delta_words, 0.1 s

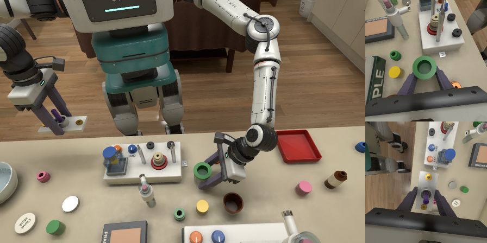R -386 455 399, 0 100 0, 2 0 -100, 57. L 42 638 298, -55 84 -1, -2 0 100, 53. Base. Camera 663, -3 76 65, 100 4 0

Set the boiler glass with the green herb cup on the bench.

R right 0 close 6 L down 1 open 19 B500500500
